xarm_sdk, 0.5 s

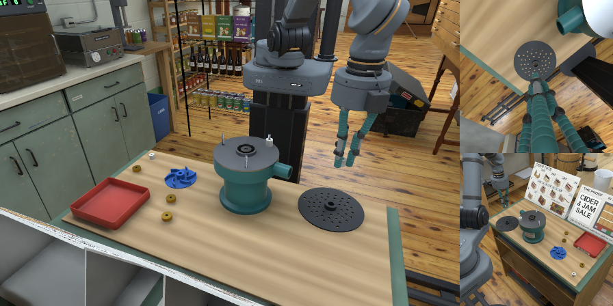R 495 282 987, 0 -1 -100, 0 -100 1, 16. Base. Camera 1078 255 1334, -78 -34 -52, -38 92 -2
arm.set_servo_cartesian([495.2, 281.5, 987.2, 179.7, 0.3, 0.0])
arm.set_gripper_position(106)
base.move(0.0, 0.0, 0.0)

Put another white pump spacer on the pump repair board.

arm.set_servo_cartesian([451.5, 378.9, 894.1, 180.3, -0.1, 0.1])
arm.set_gripper_position(70)
base.move(0.1, 0.0, 0.0)
